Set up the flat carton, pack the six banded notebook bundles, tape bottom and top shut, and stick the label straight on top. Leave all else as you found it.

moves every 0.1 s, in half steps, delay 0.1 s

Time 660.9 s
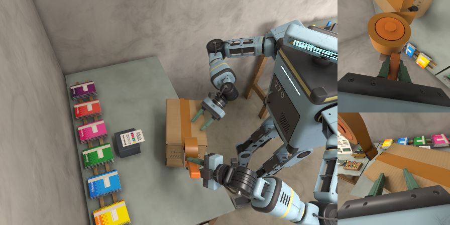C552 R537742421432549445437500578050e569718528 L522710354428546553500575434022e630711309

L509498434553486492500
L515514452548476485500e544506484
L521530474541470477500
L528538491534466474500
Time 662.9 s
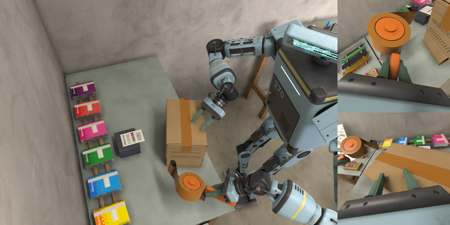C552 R537742421432549445437500578050e569718528 L544754345422562502529533590022e654721306

L502546521529452496500e475562534
L502546523528454493500e474560538
L502546523528454493500e475562544
L502550521525454495500e479560547
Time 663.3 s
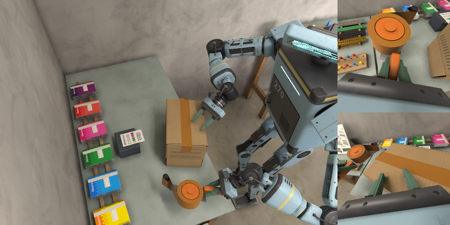C552 R537742421432549446438500578050e569718528 L544764350428568488496512599022e648735314

L503568517523460496500e487558546
L503586517519470498500e497554544
L502598509508484500500e509544536
L501596504e515532527
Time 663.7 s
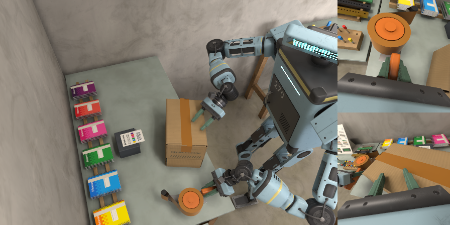C552 R537742421432549445437500578050e569718528 L544782353434572481473499596022e647746323

L504578501500500502500e512522521
L502552500e509516514
L500532500e504510509
L502524500
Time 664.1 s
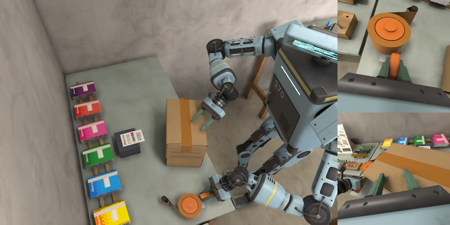C552 R537742421432549445437500578050e569718528 L545796353434572482472499596022e649750327

L502512500
hold
hold
L502508500498500498528
hold
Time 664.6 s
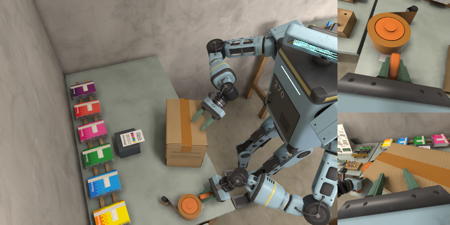C552 R537742421432549445437500578050e569718528 L544796353433571481472499596022e649751327

hold
hold
hold
hold
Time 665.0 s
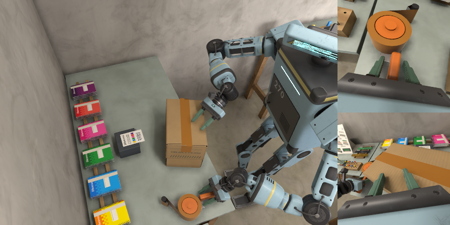C552 R537742421432549445437500578050e569718528 L545797353433572481472500596050e649751327

R508494500 L506488503
R525472499 L519468506
R536450501500500500540 L531452508
R541444510500500500540 L533448508
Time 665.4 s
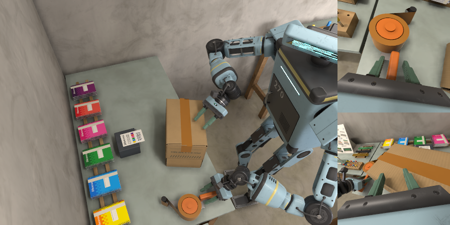C552 R540738421432550446437500578050e568717527 L547793354433572481472500596050e650750326

R541448520500500500540e493470507 L525444507500500500540
R539452528500500500533 L511438504500500500540
R539456532 L502434500500500500540
R538456536 L498432498500500500536e483476484
